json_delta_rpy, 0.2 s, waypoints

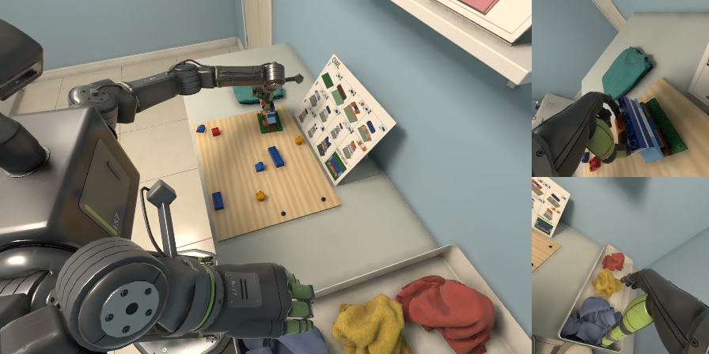R 370 -261 414, 0 0 -100, 100 0 0, 96, tips 15 -12 123, 21 106 124, 4 106 125, -13 107 122, -28 104 102. L 496 545 107, -16 -3 -99, 11 -99 1, 15, tips 16 -25 107, 21 -67 108, 6 -45 63, -10 -43 56, -22 -42 50. Base. Camera 377 -349 820, 7 59 -80, 99 -16 -3

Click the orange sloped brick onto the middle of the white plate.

{"right": {"position": {"x": 0.6, "y": -0.2, "z": -0.3}, "rotation": {"roll": 0.0, "pitch": -0.1, "yaw": 0.0}}, "left": {"rotation": {"roll": -0.2, "pitch": -0.1, "yaw": 0.4}, "grip": 0.25, "thumb": {"thumb_x": 0.1, "thumb_y": 5.8, "thumb_z": 1.1}, "index": {"index_x": 1.0, "index_y": -5.4, "index_z": 0.1}, "middle": {"middle_x": 0.0, "middle_y": 0.4, "middle_z": 0.0}, "ring": {"ring_x": -0.2, "ring_y": -0.3, "ring_z": -0.1}, "little": {"little_x": 0.6, "little_y": 0.5, "little_z": 0.4}}, "base": {"forward": 0.2, "left": -0.6, "turn_left": 0.0}}
